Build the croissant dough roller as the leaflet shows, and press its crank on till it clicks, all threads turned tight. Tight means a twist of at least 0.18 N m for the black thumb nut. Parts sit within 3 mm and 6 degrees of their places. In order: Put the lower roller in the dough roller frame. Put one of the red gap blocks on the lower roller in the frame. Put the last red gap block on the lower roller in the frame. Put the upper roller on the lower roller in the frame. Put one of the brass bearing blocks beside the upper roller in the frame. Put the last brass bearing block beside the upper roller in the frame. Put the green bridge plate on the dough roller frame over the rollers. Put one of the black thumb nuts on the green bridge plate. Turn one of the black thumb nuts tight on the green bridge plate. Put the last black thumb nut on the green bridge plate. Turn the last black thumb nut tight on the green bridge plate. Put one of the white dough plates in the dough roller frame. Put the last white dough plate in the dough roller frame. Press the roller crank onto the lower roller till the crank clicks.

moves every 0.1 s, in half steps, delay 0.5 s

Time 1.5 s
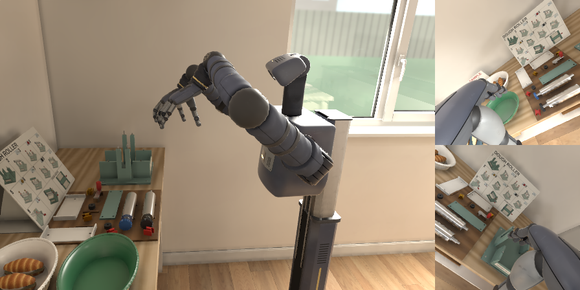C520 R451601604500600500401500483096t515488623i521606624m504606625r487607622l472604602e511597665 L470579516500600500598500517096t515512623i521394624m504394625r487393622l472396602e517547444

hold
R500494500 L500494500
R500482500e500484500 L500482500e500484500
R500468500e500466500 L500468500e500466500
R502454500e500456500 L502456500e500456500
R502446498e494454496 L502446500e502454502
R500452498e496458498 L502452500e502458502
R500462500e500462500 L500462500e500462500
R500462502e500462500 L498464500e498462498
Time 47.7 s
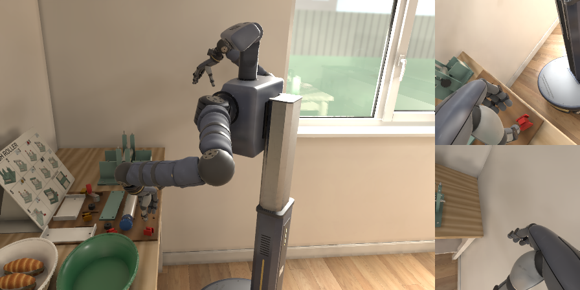C520 R484578699500600500414500551096t515488623i521606624m504606625r487607622l472604602e569574707 L444659506500600500473500404034t515478624i521429625m504428626r487428622l473426609e499587448

L500538500
L502526500i500504501m500506500r500505500l500505500
L502512500t499497500i500504500m500505500r500505500l500505500
L500502500i500505500m500505500r500505500l500505500
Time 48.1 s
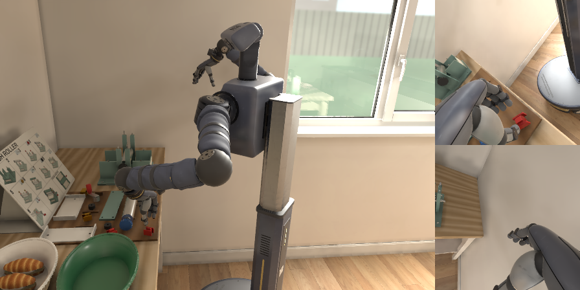C520 R484578699500600500414500551096t515488623i521606624m504606625r487607622l472604602e569574707 L444666506500600500473500404034t515478624i521429625m504428626r487428622l473426609e497589448

Lt500497501i500506500m500505500r500505500l500505500
Lt500502501i500505500m499500500r500505500l500506500
Lt500499500i500501500m500501500r500506500l500506500
Lt501490497i500504498m500502499
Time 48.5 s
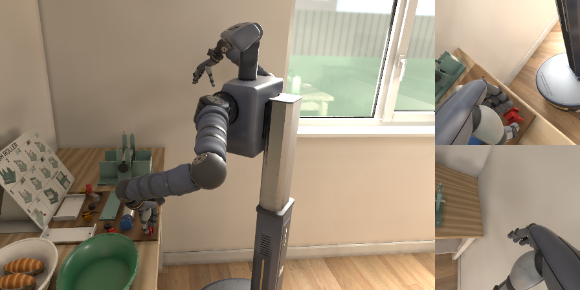C520 R484578699500600500414500551096t515488623i521606624m504606625r487607622l472604602e569574707 L444673505500600500473500404025t515474624i521433626m504435625r487433622l473431609e494590448

Lt502480494i499508497m501505498
Lt502477492i499512496m500507497
Lt502479493
Li500514496m500509497r500501500l500502500
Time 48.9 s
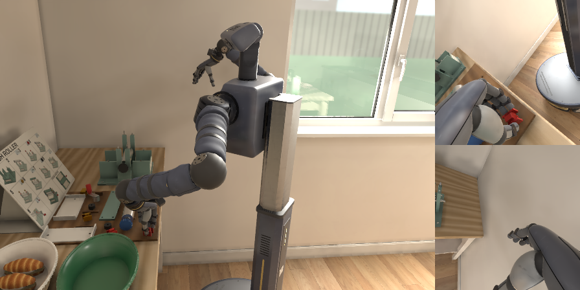C520 R484578699500600500414500551096t515488623i521606624m504606625r487607622l472604602e569574707 L444673505500600500473500404022t515475625i521438626m504438626r487440622l473438610e494590448

hold
hold
hold
L500480500
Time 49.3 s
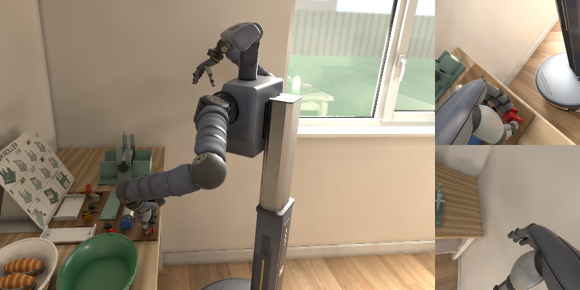C520 R484578699500600500414500551096t515488623i521606624m504606625r487607622l472604602e569574707 L444673505500600500473500404018t515471624i521437625m504438626r487443622l473441609e494590448

L499462506
L490456537500498500500
L477458569500494500500e459498501
L468458587500494500500e430486503
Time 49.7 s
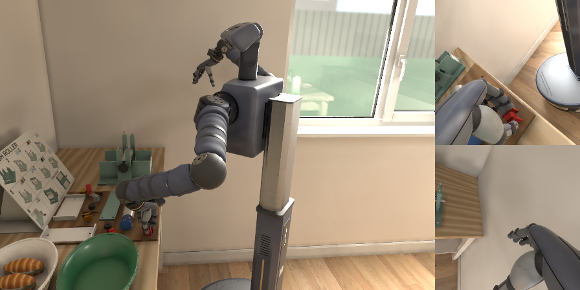C520 R484578699500600500414500551096t515488623i521606624m504606625r487607622l472604602e569574707 L444673505500600500473500404018t515471624i522438626m503438626r487444622l473443609e494590448

L465460593500494500500e405460505
L467460595500492500500e390444515
L470460598500492500500e392456525
L470460598502494500500
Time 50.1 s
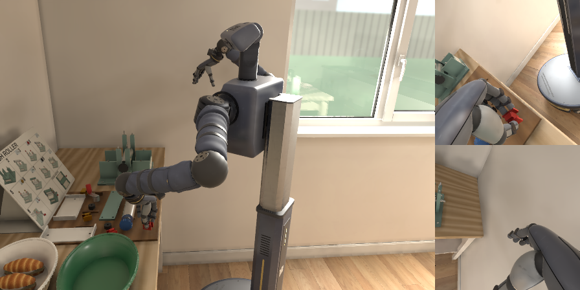C520 R484578699500600500414500551096t515488623i521606624m504606625r487607622l472604602e569574707 L442665511500600500474500403018t515471624i522438626m503438626r487444622l473443609e491589448

L469460595502494500500
L467458595502492500500
L467460593502492500500
L467460593500492500500
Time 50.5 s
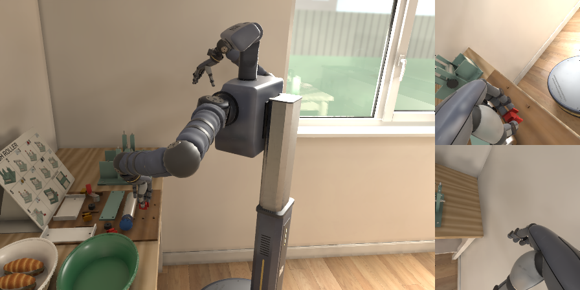C520 R484578699500600500414500551096t515488623i521606624m504606625r487607622l472604602e569574707 L435656531500600499479499402018t515471624i522438626m503438626r487444622l473443609e468579451

L469460595500492500500
L469458595502492500500e427468572
L467460595502492502500
L467460593500494502500
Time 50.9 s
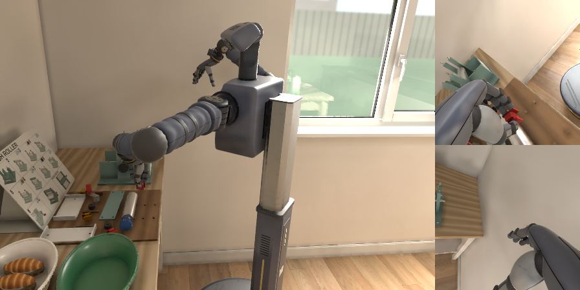C520 R484578699500600500414500551096t515488623i521606624m504606625r487607622l472604602e569574707 L428648552500600500484500401018t515471624i522438626m503438626r487444622l473443609e448575461

L469460594500494500500
L469460594502492500500
L469460595502492500500
L469462595500494500500t501480494m501509496
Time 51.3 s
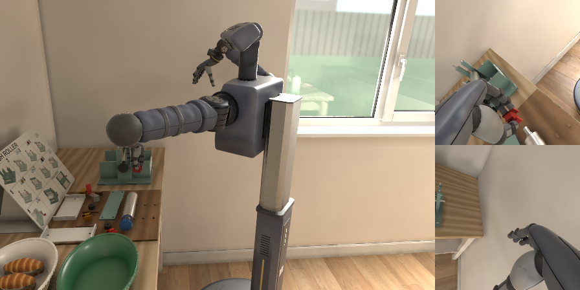C520 R484578699500600500414500551096t515488623i521606624m504606625r487607622l472604602e569575707 L421639573500600500490500401018t515471624i522438626m503438626r487444622l473443609e431569477

L467466595500494500500e471472592
L466476597502492500500
L465486601502492502500
L465496601500492502500
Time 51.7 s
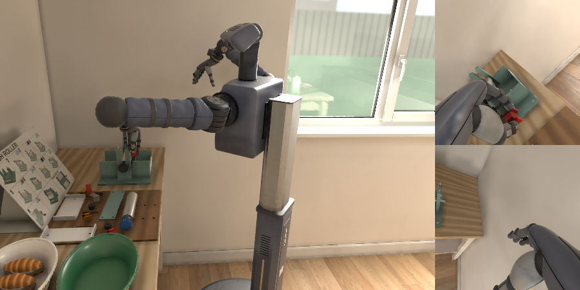C520 R484578699500600500414500551096t515488623i521606624m504606625r487607622l472604602e569575707 L414630594500600500495500400018t515471624i522438626m503438626r487444622l473443609e421563496

L465498601500492500500
L465500601502492500500e499506604
L465502601502492502500
L463502600502492502500
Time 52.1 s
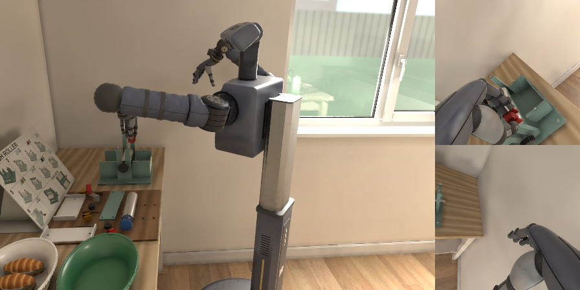C520 R484578699500600500414500551096t515488623i521606624m504606625r487607622l472604602e569574707 L406624616501600500500500400018t515472624i522438626m504438626r487444622l473443609e415559518

L467506595502494502500
L473514576500494502500
L478520553
L487514524502498500500
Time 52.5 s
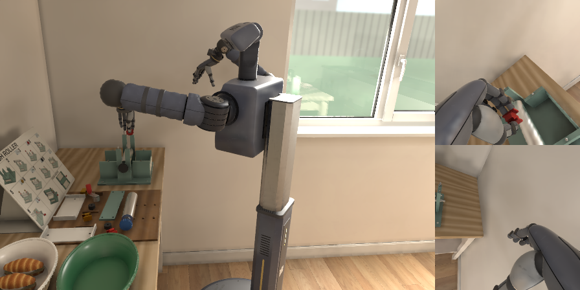C520 R484578699500600500414500551096t515488623i521606624m504606625r487607622l472604602e569574707 L399623638501600500506500400018t515472624i522438626m504439626r487444622l473443609e415561541

L495506503
hold
hold
L500500500
